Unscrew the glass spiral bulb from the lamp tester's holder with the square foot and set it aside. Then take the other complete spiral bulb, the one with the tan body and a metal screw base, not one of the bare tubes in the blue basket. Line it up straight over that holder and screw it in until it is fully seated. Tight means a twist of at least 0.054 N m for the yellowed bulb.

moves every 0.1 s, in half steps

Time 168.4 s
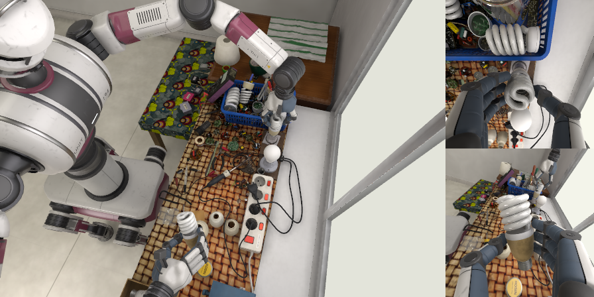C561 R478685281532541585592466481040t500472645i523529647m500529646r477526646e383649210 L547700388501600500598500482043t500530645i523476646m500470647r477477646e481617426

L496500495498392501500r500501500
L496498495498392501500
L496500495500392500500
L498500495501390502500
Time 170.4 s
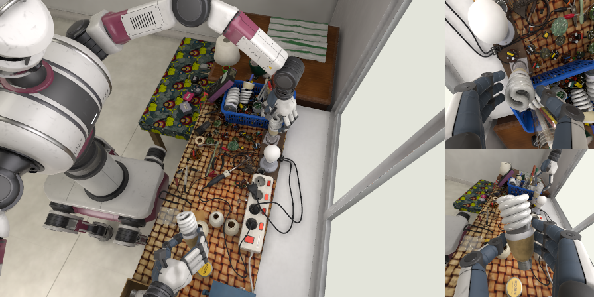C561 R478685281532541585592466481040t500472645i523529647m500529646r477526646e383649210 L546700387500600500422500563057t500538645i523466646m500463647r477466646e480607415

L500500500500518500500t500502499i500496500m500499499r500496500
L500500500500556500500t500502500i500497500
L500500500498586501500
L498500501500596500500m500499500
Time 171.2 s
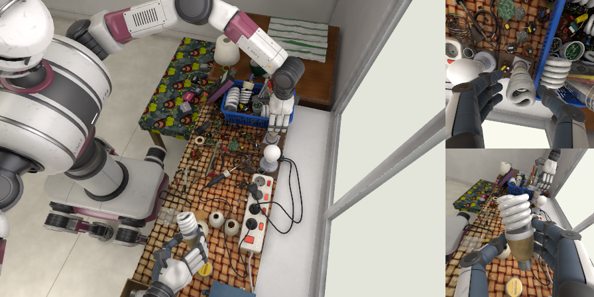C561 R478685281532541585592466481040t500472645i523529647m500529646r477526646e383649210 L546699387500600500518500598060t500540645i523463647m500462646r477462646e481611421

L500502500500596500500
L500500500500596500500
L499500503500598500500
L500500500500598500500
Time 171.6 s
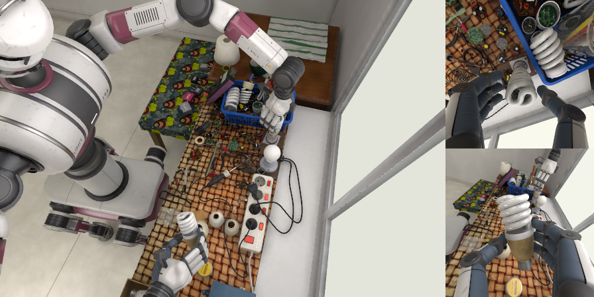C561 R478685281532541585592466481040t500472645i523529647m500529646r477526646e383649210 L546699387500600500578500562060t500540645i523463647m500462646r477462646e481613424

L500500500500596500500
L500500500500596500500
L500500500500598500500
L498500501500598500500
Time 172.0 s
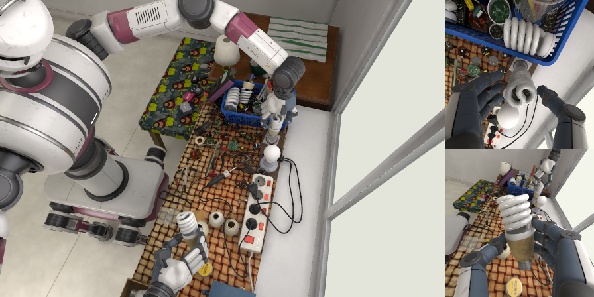C561 R478685281532541585592466481040t500472645i523529647m500529646r477526646e383649210 L546699387500600500600500495060t500540645i523463647m500462646r477462646e481616426

L501500502500596500500
L500500500500596500500
L500502500501598497500
L500502500505598491500
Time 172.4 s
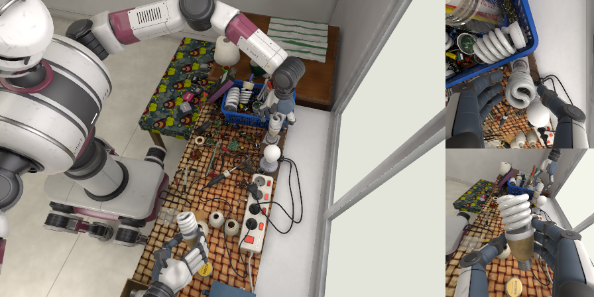C561 R478685281532541585592466481040t500472645i523529647m500529646r477526646e383649210 L546700388500600500572500431060t500540645i523463647m500462646r477462646e481618428

L498502501508596483500e493482523
L496500500508594474500
L495504502507588466500
L495506504504582459500
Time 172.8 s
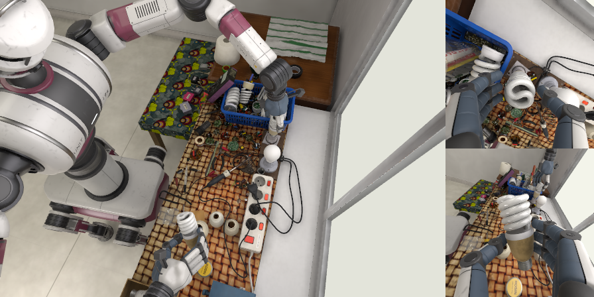C561 R478685281532541585592466481040t500472645i523529647m500529646r477526646e383649210 L546700388519598501511498401060t500540645i523463647m500462646r477462646e479614436

L495506504498574455500
L495506502491566456500
L495506504488558457500
L496506506481550458500
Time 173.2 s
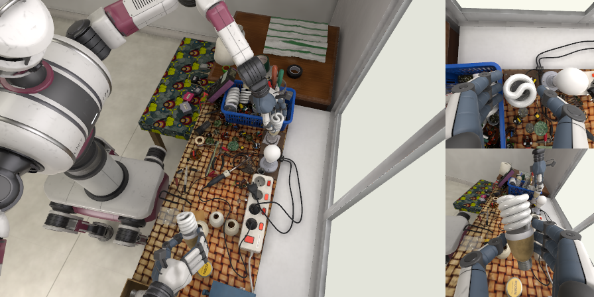C561 R478685281532541585592466481040t500472645i523529647m500529646r477526646e383649210 L546701388546587480461499408060t500540645i523463647m500462646r477462646e472613452

L496508506478542460500
L497510503474534461500
L497510503471526460500t500492500i500508500m500507500r500507500
L497512503470518461500t500488500i500512500m500512500r500512500
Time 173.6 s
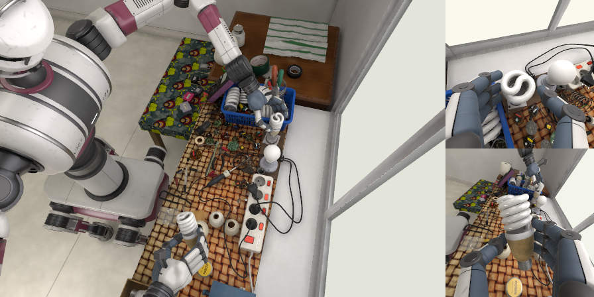C561 R478685281532541585592466481040t500472645i523529647m500529646r477526646e383649210 L545702388559565453438500422058t500539645i523464647m500463646r477463646e464626467

L500508509475512467500t500488500i500512500m500512500
L501504508486506482500t500488500i500511500m500499500r500499501
Lt500499499i500500499m500500499r500499500
Lt500496498i500502499m500502499r500501500
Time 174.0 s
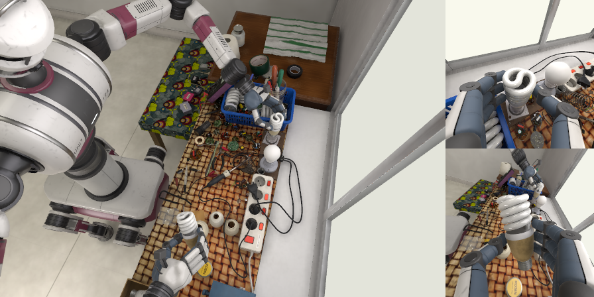C561 R478685281532541585592466481040t500472645i523529647m500529646r477526646e383649210 L545703389565550442433501426045t500529646i523470648m500466647r477468647e458640475

Lt500493497i500505498m500507499r500506499
Lt500492497i500506498r500506499
L500500500500496500500t500489497i500509498m500509499r500508499
L497502499500480500500
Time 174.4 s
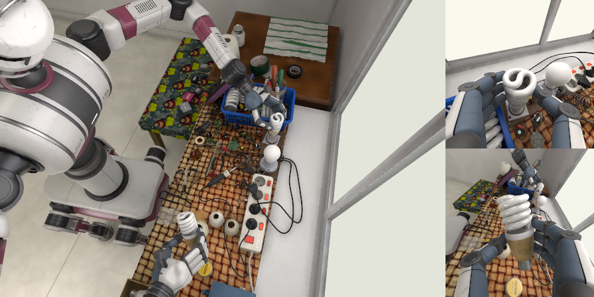C561 R478685281532541585592466481040t500472645i523529647m500529646r477526646e383649210 L545703388565550443434500425043t500529644i523471647m500468646r477470646e458641475

L497502499500462500500
L497500499500452500500
L497500497498450501500
L498500496497448499500
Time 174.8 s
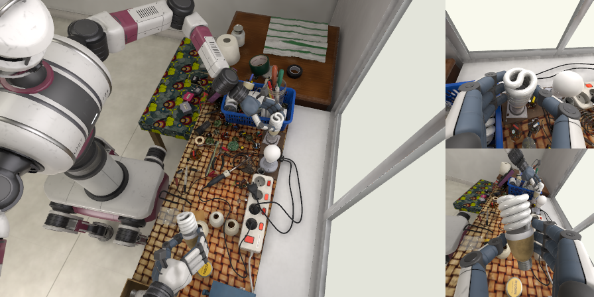C561 R478685281532541585592466481040t500472645i523529647m500529646r477526646e383649210 L545703388579550465460500408043t500530645i523472647m500469646r477471646e458650472

L498498496499448498500
L498498495500448500500
L498496495500450500500
L500496496502468499500
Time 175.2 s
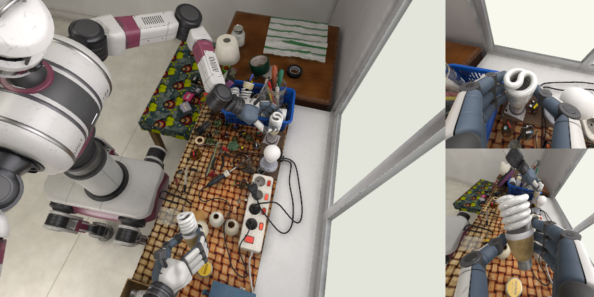C561 R478685281532541585592466481040t500472645i523529647m500529646r477526646e383649210 L545703388586550496496500400043t500530645i523472647m500470646r477472646e465656462

L499496498502488499500
L500498500
hold
hold
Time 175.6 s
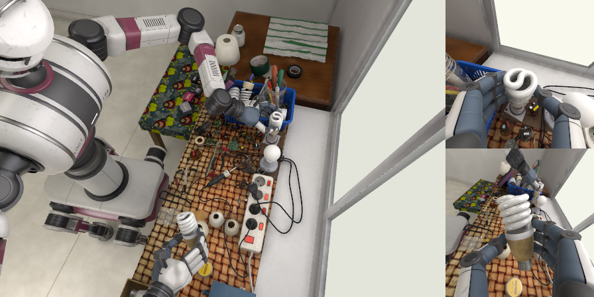C561 R478685281532541585592466481040t500472645i523529647m500529646r477526646e383649210 L545703388587550501501500400043t500530645i523473647m500470646r477472647e467656460

L500490500
L500478500e499498503
L500468500
L498464501
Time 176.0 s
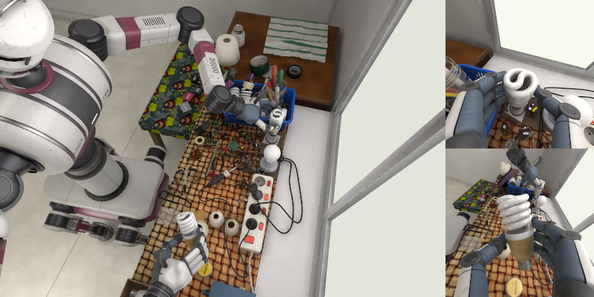C561 R478685281532541585592466481040t500472645i523529647m500529646r477526646e383649210 L545698388587550501501500400043t500530645i523473647m500470646r477472647e467655460

L489458500509504500500
L478454499519512504500
L463452495537522510500
L446456491552532514500
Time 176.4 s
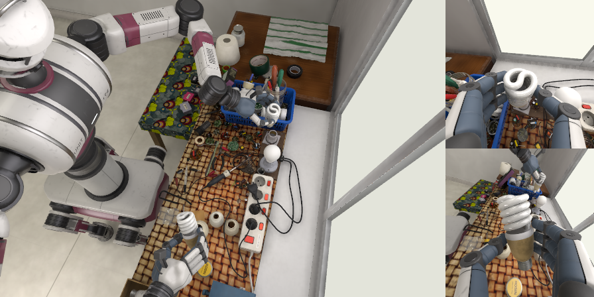C561 R478685281532541585592466481040t500472645i523529647m500529646r477526646e383649210 L539688387584554502489520403043t500530645i523473647m500470646r477472647e467648462

L437468476565542517500
L431482458571550521500e523456472
L432494440573554522500i500505498m500506499r500506498e533462450
L432504431571556523500e541462434
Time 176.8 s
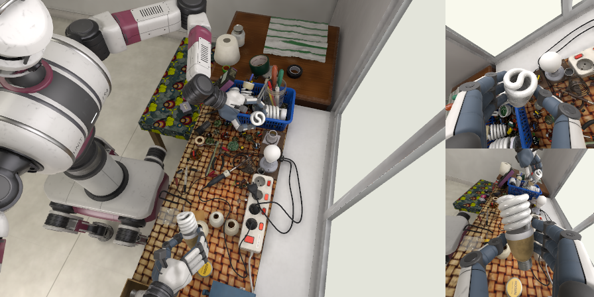C561 R478684281532541585592466481040t500472645i523529647m500529646r477526646e383649210 L524685378577564502452559435043t500530645i523473646m500469646r477472646e472639457

L434508426571560521500e542460422
L437510423567562523500e538460418
L442516423564564522500e532462414
L447524425563566523500e526468410
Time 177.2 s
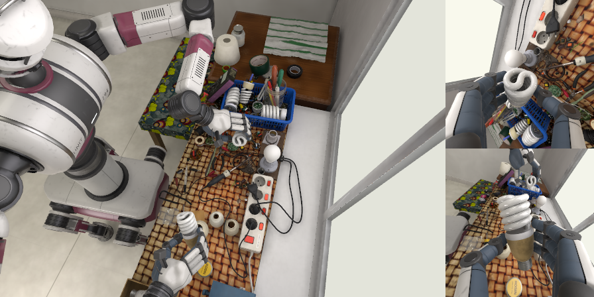C561 R478684281532541585592466481040t500472645i523529647m500529646r477526646e383649210 L511688362567574503426567496043t500530645i523472646m500469646r477472646e480630440

L456534425560568522500e521476410
L462544423556568523500e517484409
L464550424554570524500e513490411
L467552425552574523500e507496412
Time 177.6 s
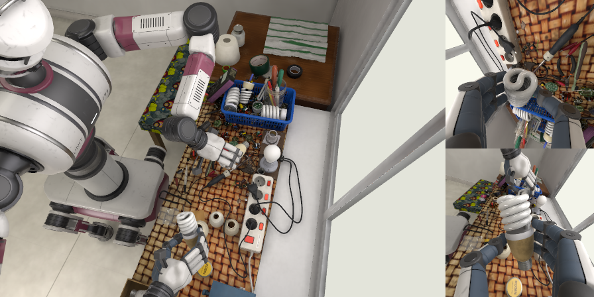C561 R478685281532541585592466481040t500472645i523529647m500529646r477526646e383649210 L502698346556583505431542559043t500530645i523472646m500469646r477472646e483627420

L469554426548576525500e502502416
L469554426545576524500e497508418
L473554433538570521500
L478558444530560519500
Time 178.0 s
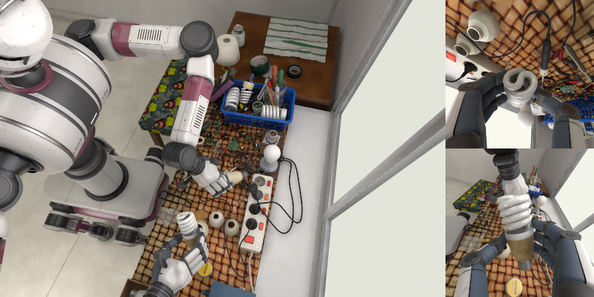C561 R478685281532541585592466481040t500472645i523529647m500529646r477526646e383649210 L496710331544589506468509594043t500530645i523472646m500469646r477472646e483628402

L483560462521542513500
L489562476512526508500
L495564489
L499562498500504500500e498544490
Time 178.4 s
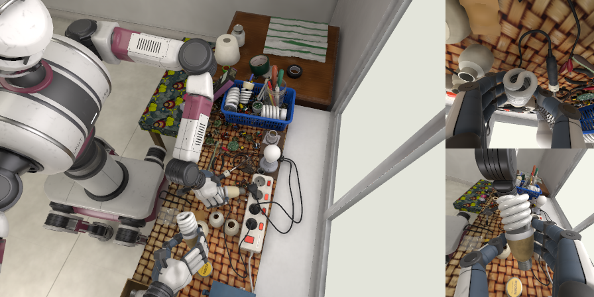C561 R478685281532541585592466481040t500472645i523529647m500529646r477526646e383649210 L494724326540591507484500599043t500530645i523472646m500469646r477472646e482635393

L500542500
hold
L500500500
hold
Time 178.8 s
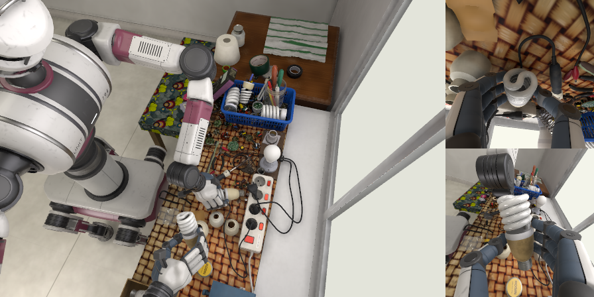C561 R478684281532541585592466481040t500472645i523529647m500529646r477526646e383649210 L494728326541591506485500599043t500530645i523472646m500469646r477472646e481639393

hold
hold
L500500500
L500504500
L500510500
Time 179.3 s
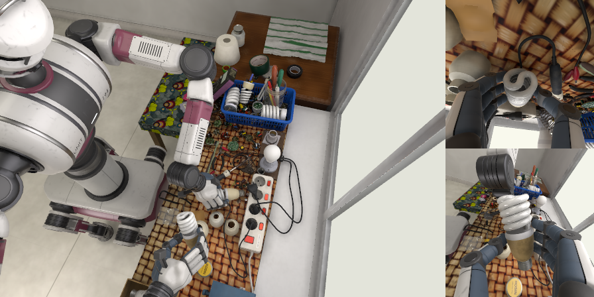C561 R478685281532541585592466481040t500472645i523529647m500529646r477526646e383649210 L494728326541591506485500599043t500530645i523472646m500469646r477472646e481639393

L500510500
L498510501
L498510501
L500498500
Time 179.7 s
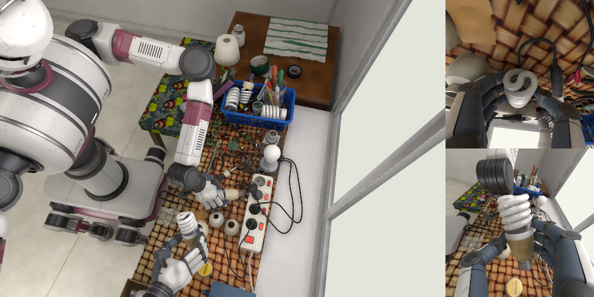C561 R478684281532541585592466481040t500472645i523529647m500529646r477526646e383649210 L494730326541591506485500599043t500530645i523473646m500470646r477472646e481640392

hold
hold
hold
hold
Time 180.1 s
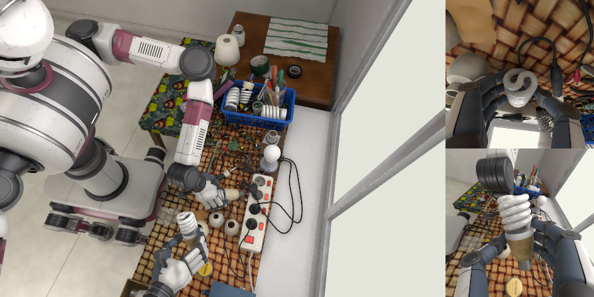C561 R478685281532541585592466481040t500472645i523529647m500529646r477526646e383649210 L494729326541591506485500599043t500530645i523473646m500469646r477472646e481640392

hold
Lt500493499i500503500m500503500r500503500
Rt500509498i500492498m500494499 Lt500499500i500501500m500501500r500501500
Lt500501500i500499500m500499500r500499500
Lt500503500i500497500m500497500r500497500
Lt500504500i500496500m500496500r500496500
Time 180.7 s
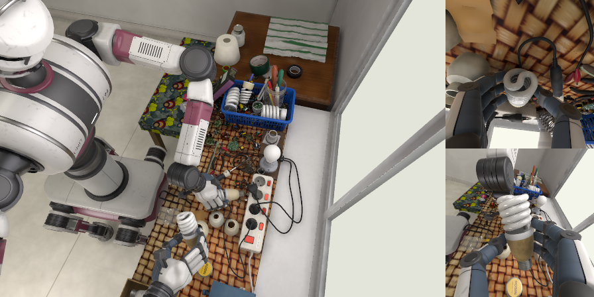C561 R478685281532541585592466481040t500471645i523528646m500529646r477526646e383649210 L494729326541591506485500599046t500532645i523471646m500468647r477470646e481639392

Lt500506500i500494500m500495500r500494500
Li500495500m500497500
Li500496500
hold
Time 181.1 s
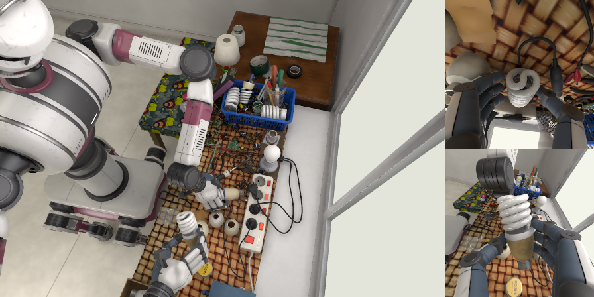C561 R478685281532541585592466481040t500471645i523528646m500529646r477526646e383649210 L494729326541591506485500599055t500537645i523466646m500464647r477465646e481640392

hold
L498488501
L497464499
L496444502496496502500
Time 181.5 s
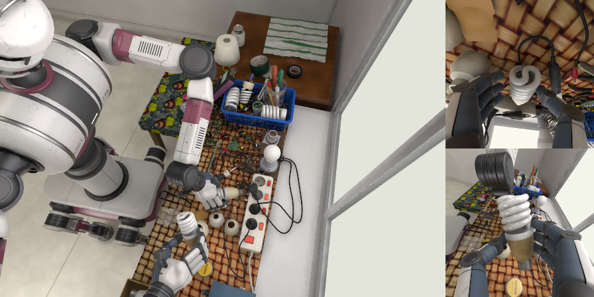C561 R478685281532541585592466481040t500471645i523528646m500529646r477526646e383649210 L494726326541591506485500599056t500537645i523465646m500464647r477465646e482637393

L494434507490490502500
R505502517 L494430516479478503500t500505500i500494500m500495500r500494500
R519508553503500501500 L494424527466464506500e510474583
R531512580505500502500 L495420537452450510500e508484612
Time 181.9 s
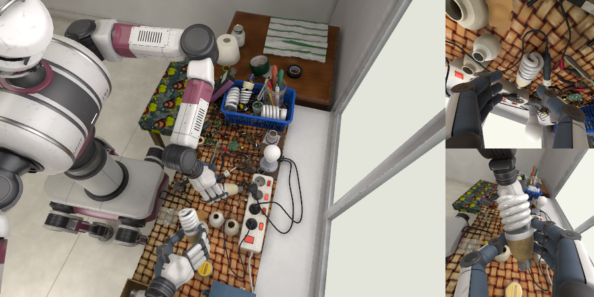C561 R480685286532541586592467481040t500471645i523528646m500529646r477526646e386651211 L493711329538592498469515594061t500540645i523461646m500461647r477461646e483630404

R535514589505500502500 L496416545442440517500e501492631
R533514588505500502500 L493414549437432521500e490500640
R533512588505502502500 L492412552438430528500e479506640
R533512588505502502500 L494414551438432534500
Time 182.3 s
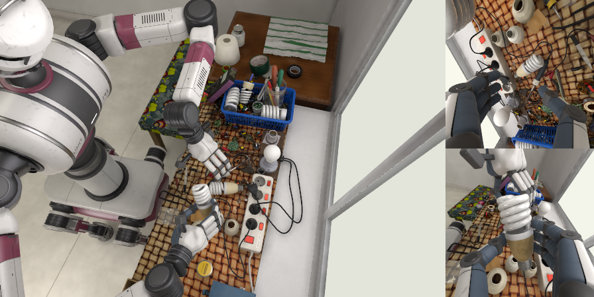C561 R487688305532538587593469480040t500471645i523528646m500529646r477526646e400659216 L491692339532591473428541556065t500542645i523459646m500460647r477459646e482629433

R533514588505500502500 L496414545442434541500
R534514588505500502500 L498420534447438543500
R533514588505502502500e563530544 L499436518452448541500
R527512571505502502500e549526537 L503460503464460531500
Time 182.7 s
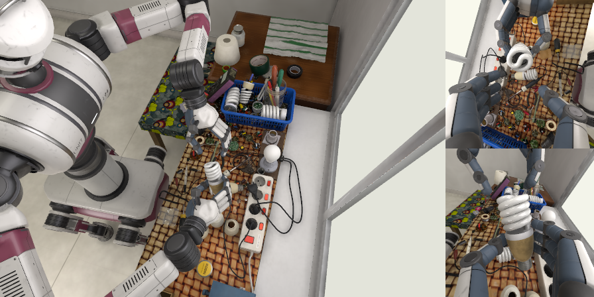C561 R494691324531535588593472478040t500471645i523528646m500529646r477526646e414665224 L490675345523584450404528502065t500542645i523459646m500459647r477459646e474630454

R514506537 L508488488477474521500
L509510476486486513500t500498500i500501500m500501500r500501500
L509524472t500494500i500503501m500503500r500503501
L509532476t500499500i500500501m500501500r500500501
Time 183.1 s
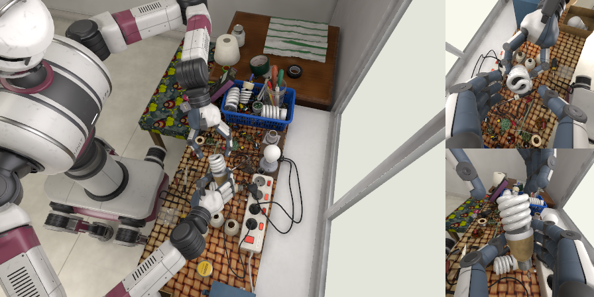C561 R496692329531534589594473478040t500471645i523528646m500529646r477526646e417666226 L492676341521580443402516487063t500541645i523460646m500460647r477460646e474634454

L509534476t500496500i500502500m500502500r500502500e511524475
L507528482i500503500m500502500r500503500
L503514492500500500500t500489500i500511500m500511500r500511500
Lt500488500i500512500m500512500r500512500
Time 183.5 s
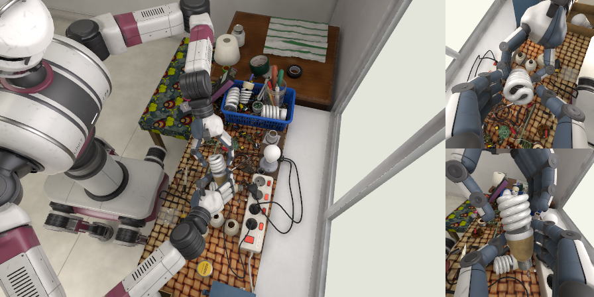C561 R496692329531534589593473478040t500471645i523528646m500529646r477526646e417666226 L493681338521580443402516487055t500536645i523464647m500464647r477463647e475637450

R498500501 L500500500t500488500i500512500m500512500r500512500
Lt500491500i500513500m500499500r500512500
Lt500498499i500500499m500502499r500500499
Lt500494498i500499499m500505498r500499499
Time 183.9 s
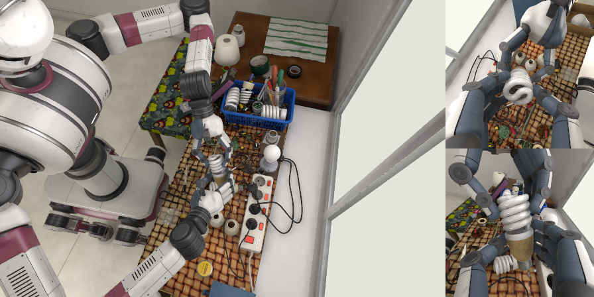C561 R496692329531534589593473477040t500471645i523528646m500529646r477526646e417666226 L493681338521580443402516487045t500530646i523475647m500467647r477476647e475637450

Lt500490497i500500499m500509498r500499499
Lt500489497i500502499r500502499
Lt500489497i500504499m500510498r500503499
hold
Lr500502500
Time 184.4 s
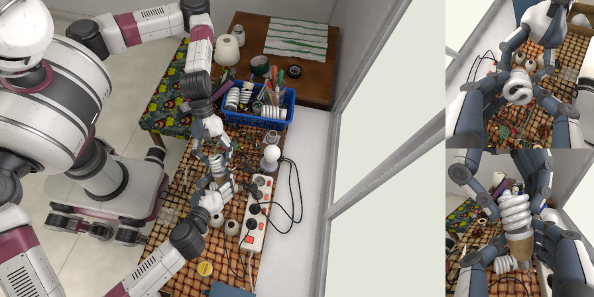C561 R496692329531534589593473477040t500471645i523528646m500529646r477526646e417666226 L493681338521580443402516487043t500529645i523475646m500468647r477477645e475637450

hold
R500500500t500505499i500496499m500497500r500499500
Rt500501500i500499500m500499500r500499500
Rt500499500i500501500m500501500r500501500
Rt500497500i500503500m500503500r500503500
Rt500496500i500504500m500504500r500504500
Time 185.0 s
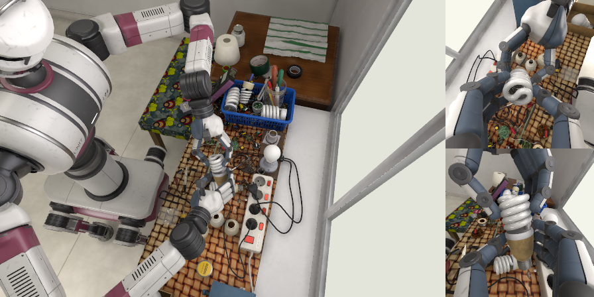C561 R496692329531534589593473477044t500469645i523531647m500531647r477528646e417666226 L493681338521580443402516487043t500529645i523475646m500468647r477477645e475637450

Rt500492500i500507500m500507500r500508500
Rt500491500i500507500m500507500r500509500
Rr500508501
hold
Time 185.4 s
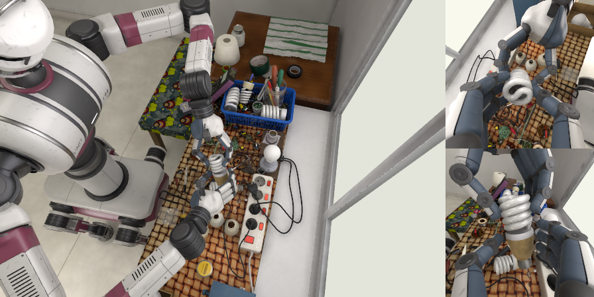C561 R496692329531534589594473478058t500461645i523538647m500537647r477537647e417666226 L493681338521580443402516487043t500529645i523475646m500468647r477477645e476637450

hold
R495496489t500498500i500502500m500502500r500503500
R486486464t500498500
R479480442t500497500i500503500m500503500r500503500
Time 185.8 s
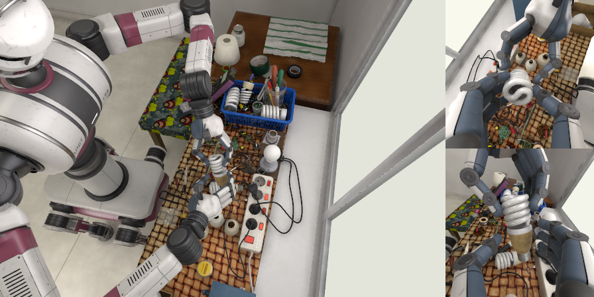C561 R494690324531534589593472477062t500459645i523539647m500539647r477539647e415665224 L493681338521580443402516487043t500529645i523475646m500468647r477477645e476637450

R476480430
R471482421e440486468 L506498519502486510500
R466486412e432484469 L519494562504458529500
R461488406e429476468 L527488595506434543500
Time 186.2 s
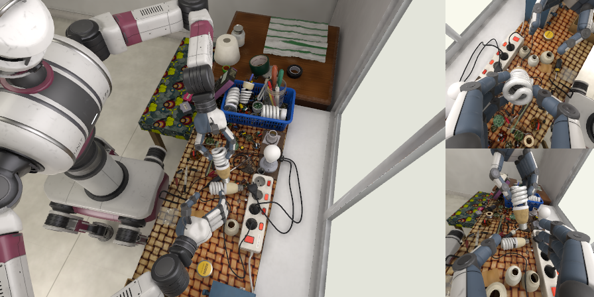C561 R488687306532534589593472477065t500458645i523541647m500541647r477541647e402661217 L496681346520584449405503468043t500529645i523475646m500468647r477477645e474636453

R461488401e428470471 L530488607508424547500
R461492397e432466475 L536492602509420544500
R459494393e434462479 L546494593512418541500
R465494415 L559498583513416538500
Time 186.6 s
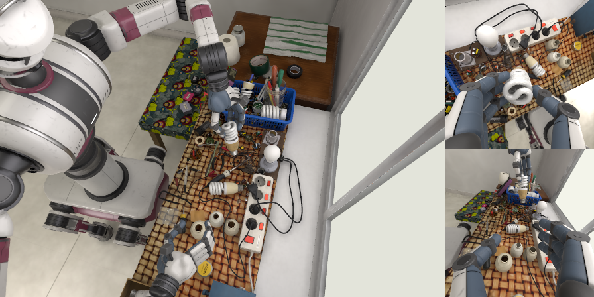C561 R479685285532534589593472477066t500458645i523541647m500541647r477541647e387654211 L504679368517592466442481421043t500529645i523475646m500468647r477477645e469633462

R482498455 L575506570513416534500
R497500488 L589514557513414529500
L599516546513412525500
L603518540515412520500
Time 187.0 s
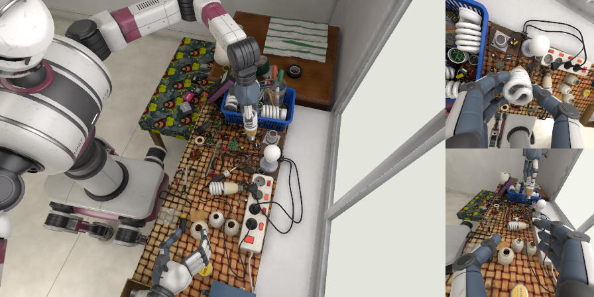C561 R478685281531534589593472477066t500458645i523541647m500541647r477541647e383651210 L523682380512598484505483402043t500529645i523475646m500468647r477477645e472630457

L602518538515416515500e534498434
L594520535515424513500e533504431
L580524528515438513500
L564526516512456512500
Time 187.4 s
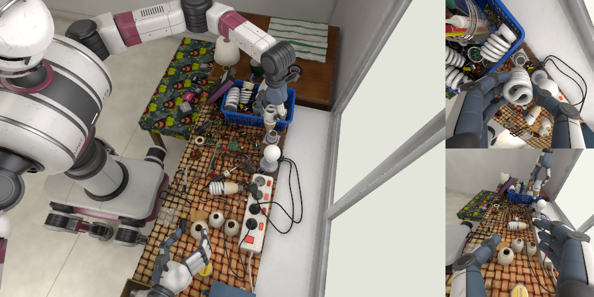C561 R478685282531534589593473478066t500458645i523541647m500541647r477541647e383651210 L542687387505600499553496416043t500529645i523475646m500468647r477477645e479630443

L546530506507476512500
L530526500505490511500
L515516500
hold
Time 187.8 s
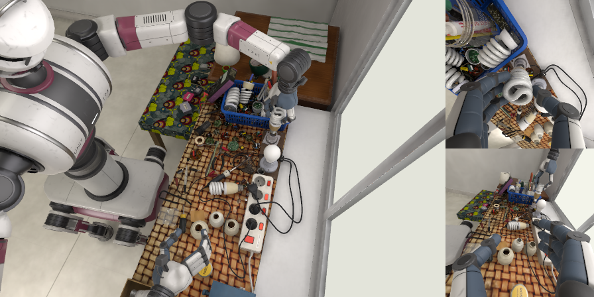C561 R478685281531534589594473478066t500458645i523541647m500541647r477541647e383651210 L547692387498600502560502420043t500529645i523475646m500468647r477477645e482632431

hold
hold
hold
L498502501497500499500
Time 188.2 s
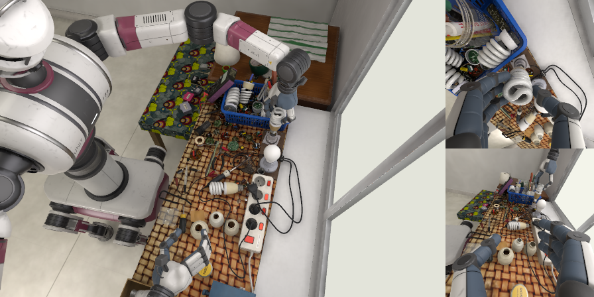C561 R478685281531534589594473478066t500458645i523541647m500541647r477541647e383651210 L547692387499600501560502420043t500529645i523475646m500468647r477477645e482632432

L498506501497500497500
L498508501
L499510498
L499510498
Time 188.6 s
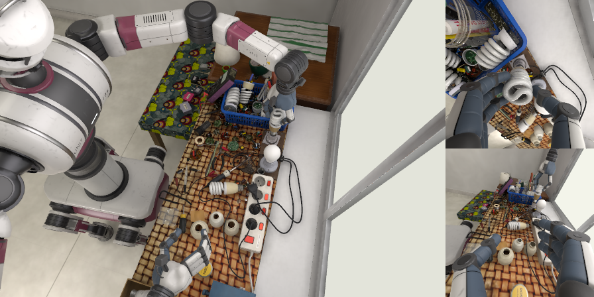C561 R478685281531534589594473478066t500458645i523541647m500541647r477541647e383651210 L547694387500600500560500420043t500529645i523475646m500468647r477477645e482633433

L500510500
L500510500
L500510500
L500510500
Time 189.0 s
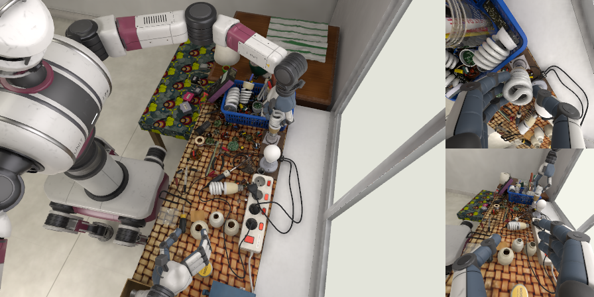C561 R478685281531534589593473478066t500458645i523541647m500541647r477541647e383651210 L547696388500600500560500420043t500529645i523475646m500468647r477477645e482634433

L500508500
L500508500
L500508500
L500508500
